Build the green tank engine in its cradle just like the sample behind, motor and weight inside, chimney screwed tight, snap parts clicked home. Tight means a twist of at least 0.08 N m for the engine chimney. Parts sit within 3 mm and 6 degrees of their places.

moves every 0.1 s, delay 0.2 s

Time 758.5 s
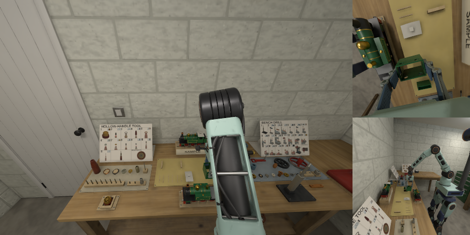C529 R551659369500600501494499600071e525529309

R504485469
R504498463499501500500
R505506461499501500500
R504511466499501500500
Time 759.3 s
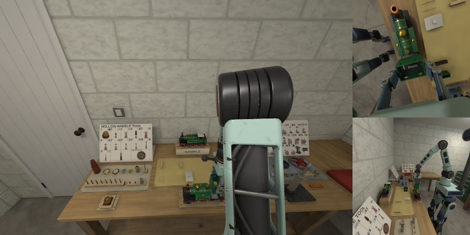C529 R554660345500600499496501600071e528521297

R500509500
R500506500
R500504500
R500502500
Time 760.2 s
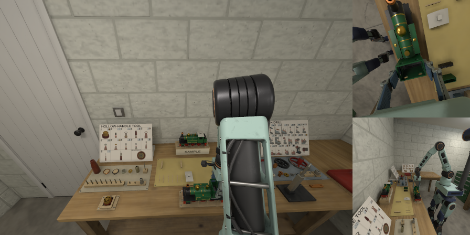C529 R554666345500600500496501600071e529524301

R499500500
R497501501501501500500
R496503500
R498504500501500500500
R499504500
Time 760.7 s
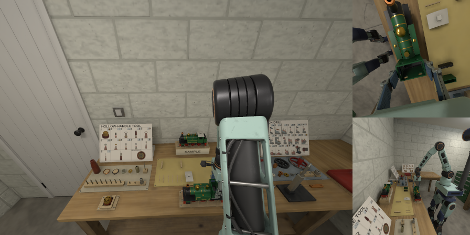C529 R553667345500600500497500600071e529524301

R500504500
R500505500
R500505500
R500504500
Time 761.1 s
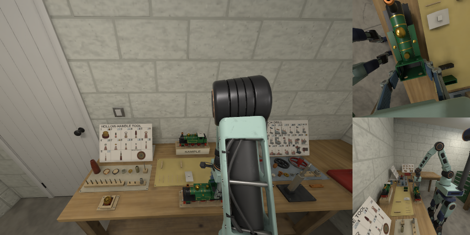C529 R553669345500600501497499600071e529525303

R500500500
hold
hold
hold
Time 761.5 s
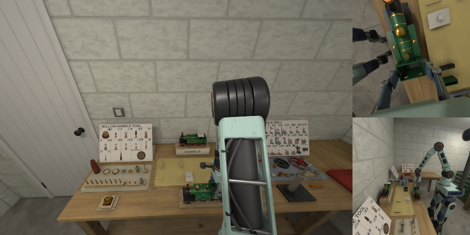C529 R553669345500600501497499600071e529525303

hold
hold
R500500500500500500510
R500500500500500500507
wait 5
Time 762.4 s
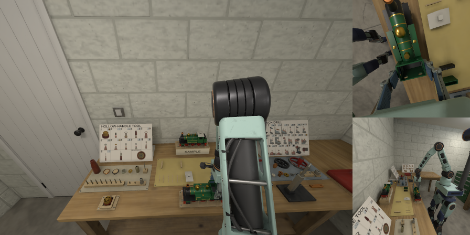C529 R553669345500600501497499600074e529525303

R500493500
R500485500
R500478499
R501475500500500500503
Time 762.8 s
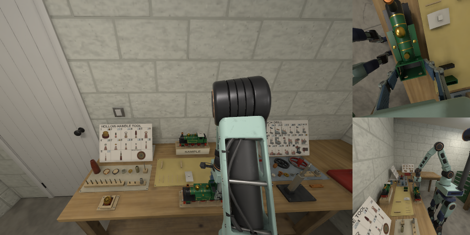C529 R553667345500600501497499600078e529523300

R512477512
R525481526
R534488534499500500500
R534495534
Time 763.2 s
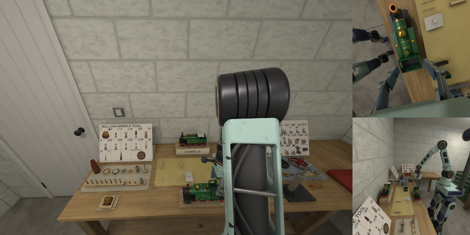C529 R556657349500600501497499600081e530521298

R532506533
R531518532
R533527533
R534531534
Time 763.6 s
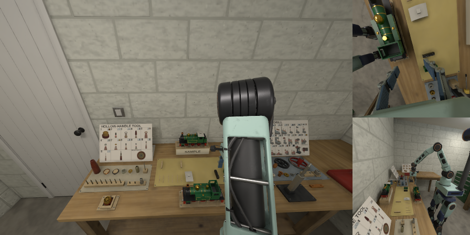C529 R571657363500600500497500600081e535530310

R531530531
R525528526
R516522518501500499500
R509515509
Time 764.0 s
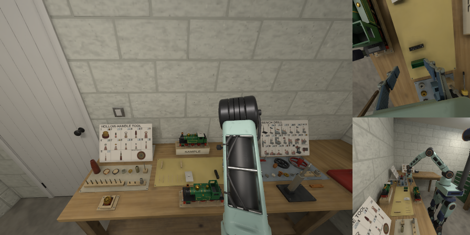C529 R584670377499600499497501600081e544545324

R503509504
R501506502
R500503501
R500502499
